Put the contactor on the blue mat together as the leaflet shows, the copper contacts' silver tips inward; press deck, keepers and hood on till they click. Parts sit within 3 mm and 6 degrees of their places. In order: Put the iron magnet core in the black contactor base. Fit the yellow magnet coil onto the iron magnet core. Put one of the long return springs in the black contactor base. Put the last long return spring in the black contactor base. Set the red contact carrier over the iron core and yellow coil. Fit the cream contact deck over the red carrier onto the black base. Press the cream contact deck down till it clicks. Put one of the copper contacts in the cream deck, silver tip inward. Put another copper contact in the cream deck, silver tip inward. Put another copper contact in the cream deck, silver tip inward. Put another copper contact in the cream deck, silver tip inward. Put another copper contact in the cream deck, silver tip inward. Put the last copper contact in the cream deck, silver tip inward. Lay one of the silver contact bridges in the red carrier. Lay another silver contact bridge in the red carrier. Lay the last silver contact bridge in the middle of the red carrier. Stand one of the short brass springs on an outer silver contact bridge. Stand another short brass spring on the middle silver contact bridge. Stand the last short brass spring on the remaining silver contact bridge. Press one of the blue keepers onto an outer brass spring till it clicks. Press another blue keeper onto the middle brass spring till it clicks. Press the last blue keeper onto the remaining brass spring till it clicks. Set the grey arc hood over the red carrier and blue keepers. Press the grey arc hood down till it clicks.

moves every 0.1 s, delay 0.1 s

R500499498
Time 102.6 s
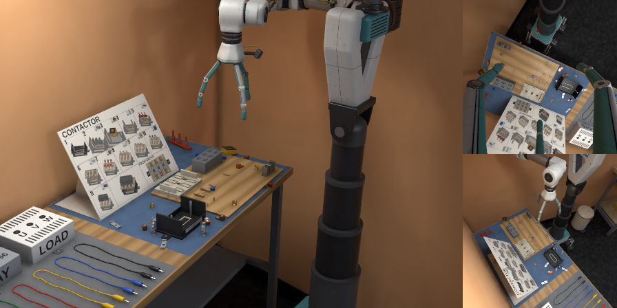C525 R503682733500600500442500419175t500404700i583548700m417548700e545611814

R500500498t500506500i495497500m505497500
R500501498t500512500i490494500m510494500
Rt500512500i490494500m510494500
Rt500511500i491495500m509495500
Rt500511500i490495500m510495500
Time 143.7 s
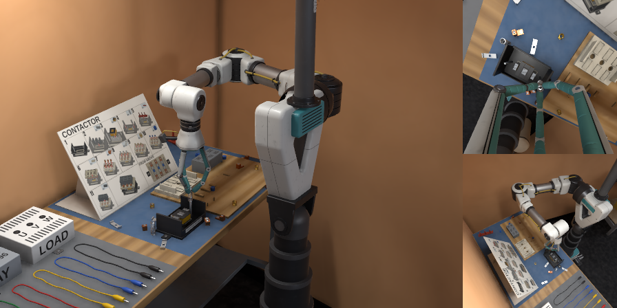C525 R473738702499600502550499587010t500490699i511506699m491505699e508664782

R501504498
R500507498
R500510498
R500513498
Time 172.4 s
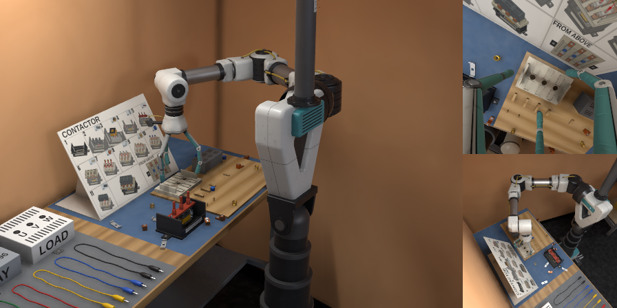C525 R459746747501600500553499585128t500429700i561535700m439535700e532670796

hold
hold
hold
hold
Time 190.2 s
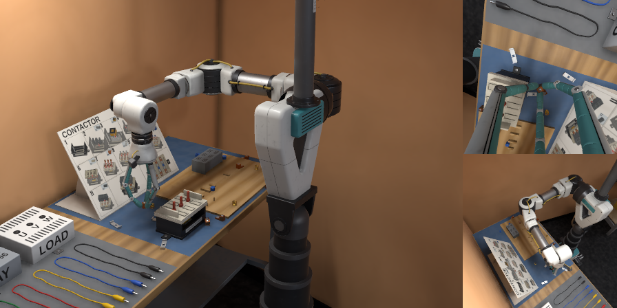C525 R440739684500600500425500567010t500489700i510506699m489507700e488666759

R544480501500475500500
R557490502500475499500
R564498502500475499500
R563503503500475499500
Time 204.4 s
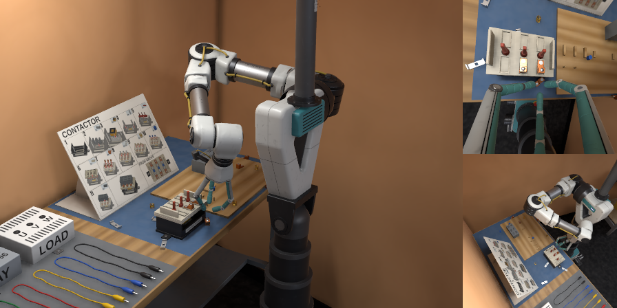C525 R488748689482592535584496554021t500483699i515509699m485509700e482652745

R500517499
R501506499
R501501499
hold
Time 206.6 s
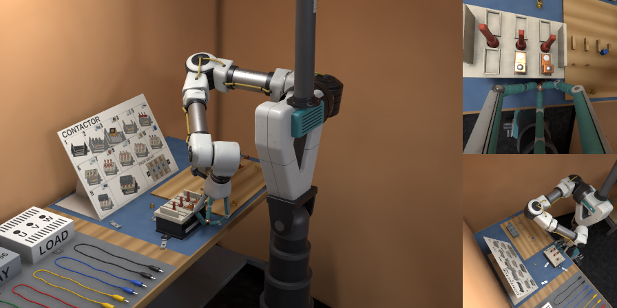C525 R487760691483592535585496552012t500487699i511506699m489506700e481659745

hold
hold
R500487499
R500473499
R500455499
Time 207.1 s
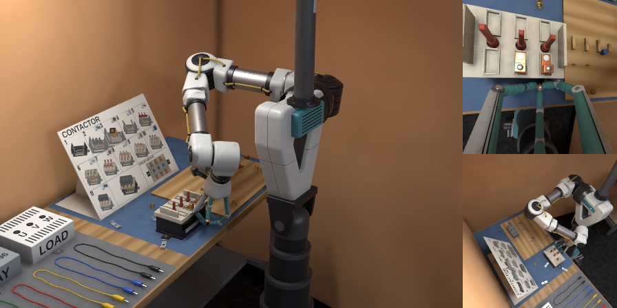C525 R487759691483592535585496552012t500487699i511506699m489506699e481658745

R500443499
R499440500499498498500i492497497
R496444503498496496500t500502499i494499498m505497498
R487456512496494495500t500501500i498499500m502499500
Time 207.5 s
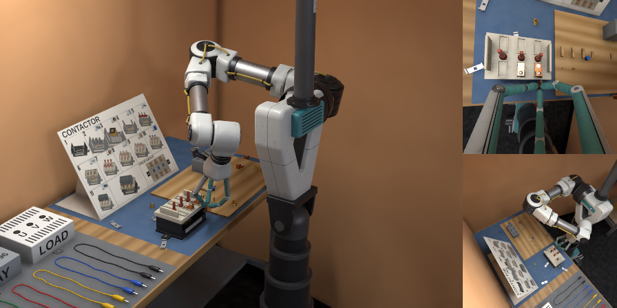C525 R487742691483592535585496553002t500491698i506503697m495503697e484648748

R477468522494492494500i498499500m503499500
R464481534492491493500t500501502i500500502m500500502
R454491543492491493500t500501502i499500502m501500502
R448497548492491493500t500502501m502499501
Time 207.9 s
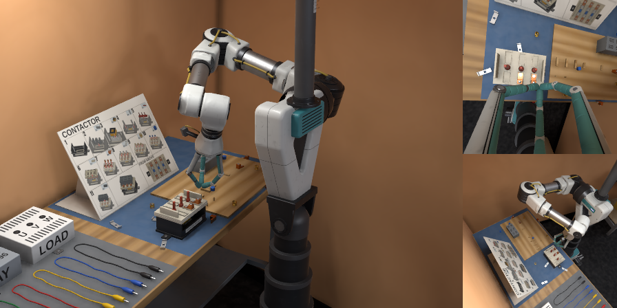C525 R481730697487595527580494560001t500491698i506503698m495503698e494643764

R452499544493491495500t500505500i496498500m504498500
R469499528t500505500
Rt500504499i494497498m505497498
R497499501500499500500t500506498i492496497m508495497
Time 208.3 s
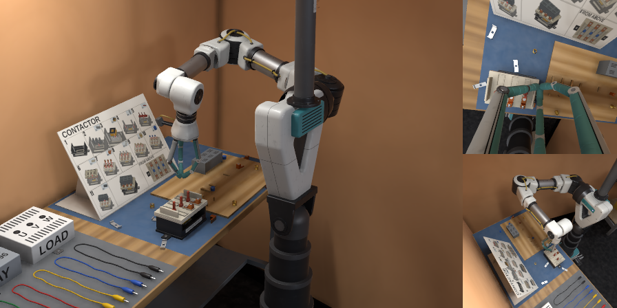C525 R465730711492598518573494568000t500494700i506503700m495503700e506647778

hold
hold
hold
B495502500
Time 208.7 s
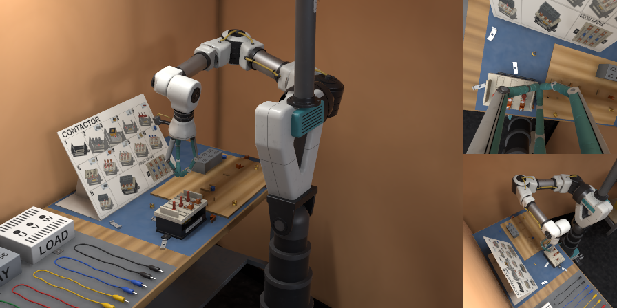C525 R464730712492598517572494569000t500494700i505503700m495503700e507648779

B484507500
B469513500
B458517500
B452520500
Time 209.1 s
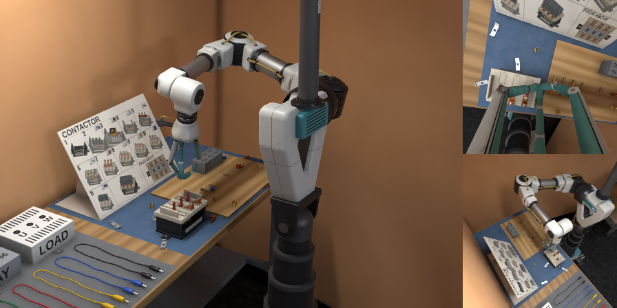C525 R468730707492598517572494569000t500494700i505503700m495503700e510648773

B453519500
B461515500
B475509500
hold
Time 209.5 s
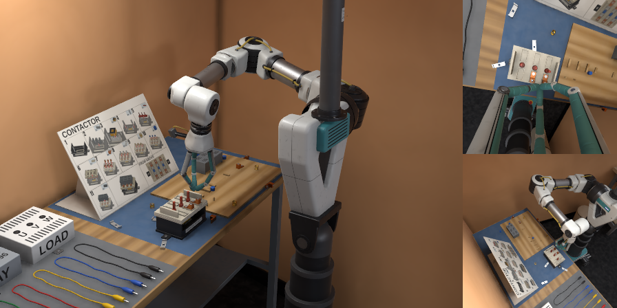C525 R479729686492598518572494569000t500494700i505503700m495503700e522648753

R500500504t500505498i493496497
hold
hold
Rm507496497
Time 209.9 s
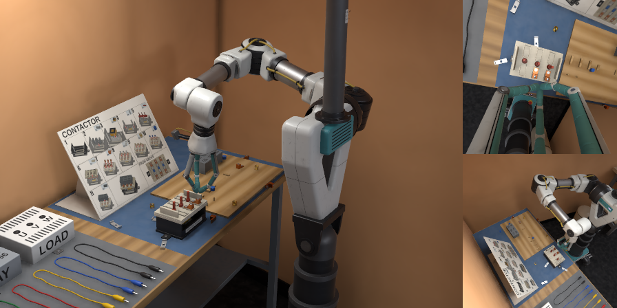C525 R480730687492598517573494569000t500494700i505503700m495503700e523648754

hold
hold
hold
hold
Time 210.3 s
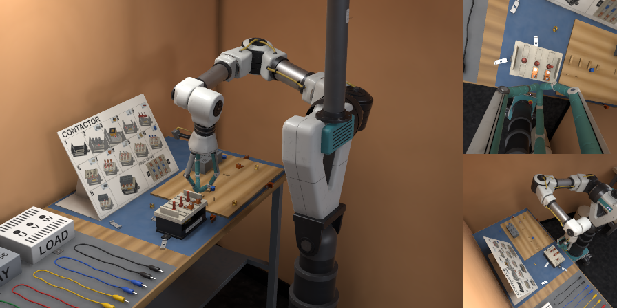C525 R480730686492598517572494569000t500494700i505503700m495503700e523648753

hold
R501495501496514500500t500504498i494496497m506496497
R502493504492528501500t500499499i499499498m501499498
R505495511489538500500t500492499i507504499m493504499
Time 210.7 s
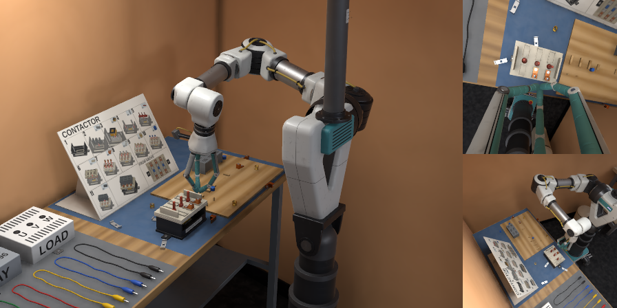C525 R480729686493598516578495563000t500494700i505502700m495502700e524648755

R508502517488541499500t500489500i511506500m489506500
R512510524489542498500
R515516528490543497500
R516520530491543496500i501501500m499501500
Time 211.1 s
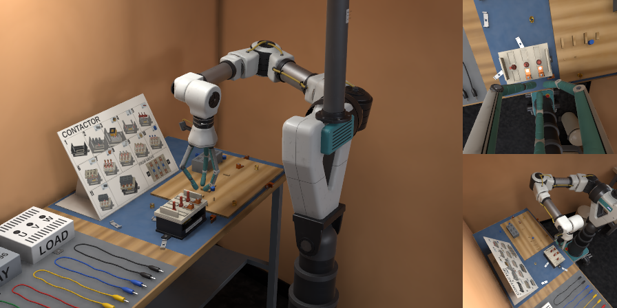C525 R483730691498600506596500526020t500483699i515508699m486508700e532652761

R516521529491543494500i499500500e542518524
R513521525492542493500e536518519
R510522519493540492500e529518514
R506530510495528494500e517522508
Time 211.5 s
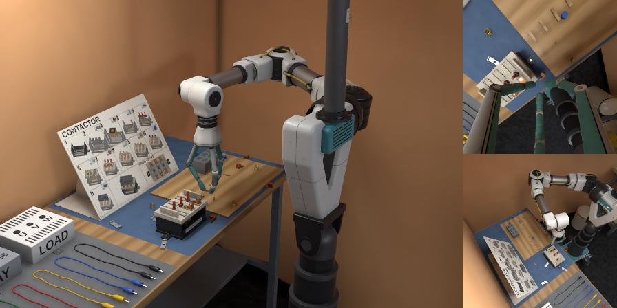C525 R488737701504600494597494476022t500482699i515508700m485509700e545659770

R502539504e509523504
R501542500499505499500
R500537499
R501525498
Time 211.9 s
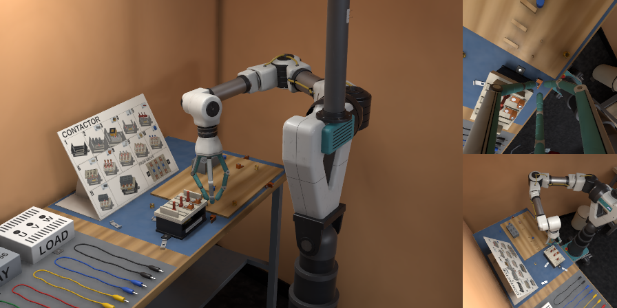C525 R490749703508599488588488453022t500482699i515508700m485509700e549666772

hold
hold
R500499499
hold
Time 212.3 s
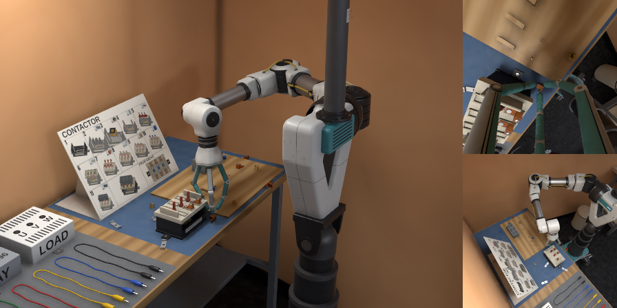C525 R490755703507599488587488453022t500482699i515508700m485509700e549670771

hold
hold
R496505497501501500500
R494510495
R494514495
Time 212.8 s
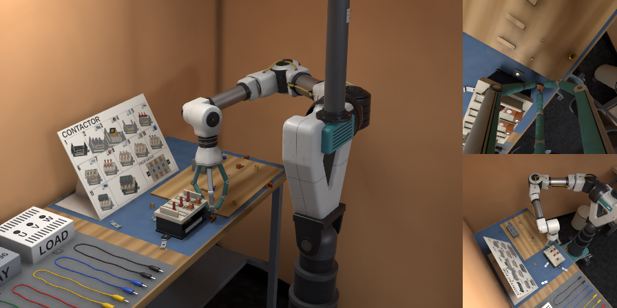C525 R490755703507599488587488453022t500482699i515508700m485509700e549670771

R497513496
R500511498
R501507498
R500504499
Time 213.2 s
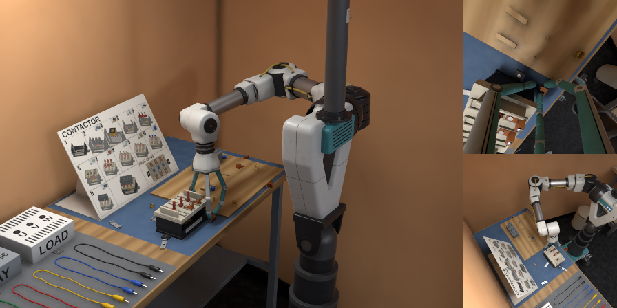C525 R488761702507599488587488452022t500482699i515508700m485509700e546673770

hold
hold
Rt500502500i497499500m503499500
Rt500504500i495498500m505498500
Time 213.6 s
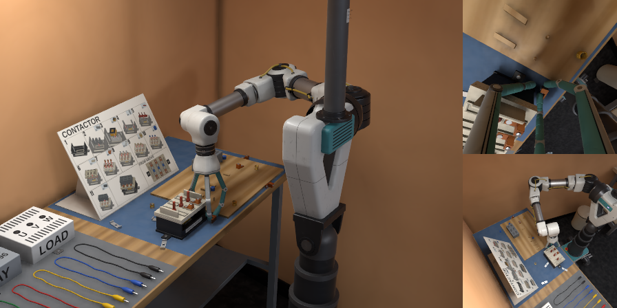C525 R488761702507599488587488452022t500483699i515508700m485509700e546673770

Rt500504500m505497500
Rt500504500i496497500m504497500
Rt500501500i499499499m501499499
Rt500503499i494497498m506497498
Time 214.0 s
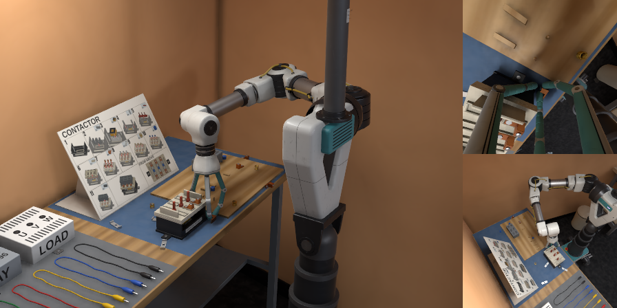C525 R488761702507599488587488452012t500488699i511506700m488506700e546673770

Rt500505498i491496496m509495496
Ri491496497
Rt500503499i491496497m510497497
Rm509498497
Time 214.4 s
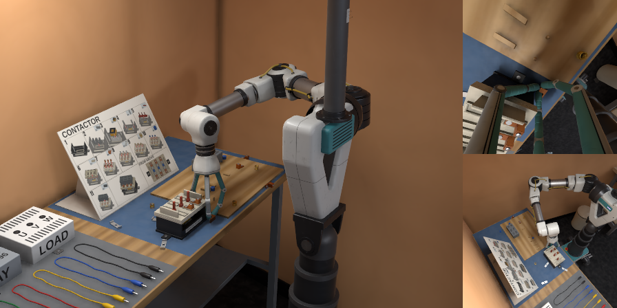C525 R488761702507599488587488452006t500493697i510503699m489503699e546673770

hold
hold
hold
hold
R502490498
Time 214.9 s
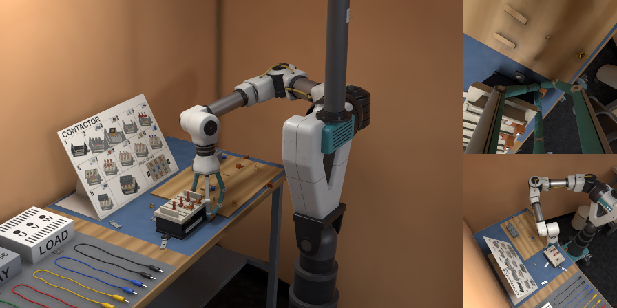C525 R488761702507599488587488452006t500493697i510502699m490502699e546673770

R503483499
R507481500
R510484500
R508479500
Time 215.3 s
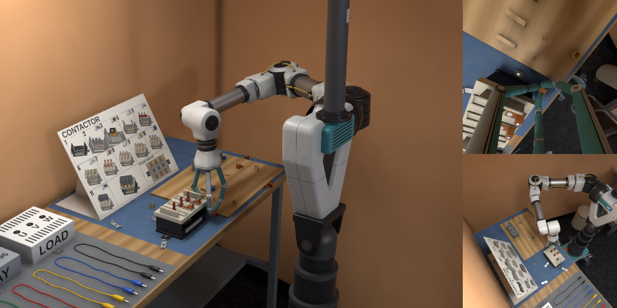C525 R490757702507599489587488452006t500493697i510502699m490502699e547671771

R504469499
R501454499502500502500e505474503
R500446499504501504500
R497450503510503511500
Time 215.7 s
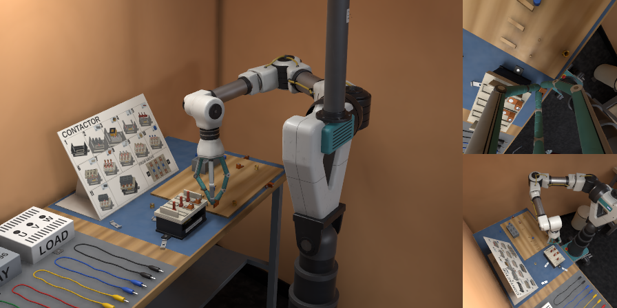C525 R491746703506599489587490452006t500493697i510502699m490502699e549666772

R493462509516505517500
R483483521520506522500
R473501532521506524500
R464517543521506525500
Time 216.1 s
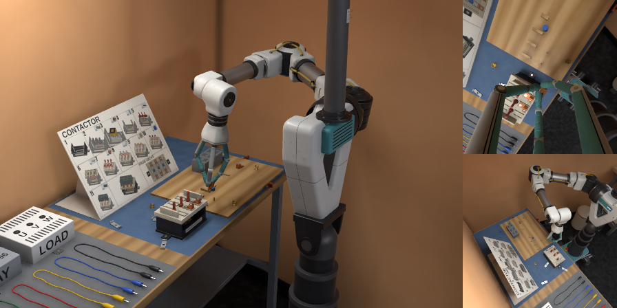C525 R484735710482598511583521448006t500493697i510502699m490502699e551654772

R458526550521505526500e504507502
R455530553521505526500e502516502
R455532553521505527500e499523501
R458531550520505527500e496530499
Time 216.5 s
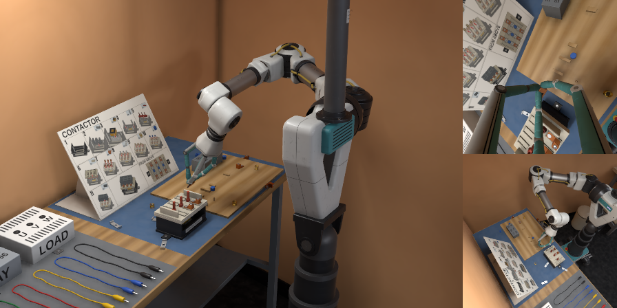C525 R470743727459586531570551451006t500493697i510502699m490502699e551656772

R463530544520504527500e494534498
R474523530516503523500e494532497
R486518516513502518500e490523495
R494514504510502515500e477504490
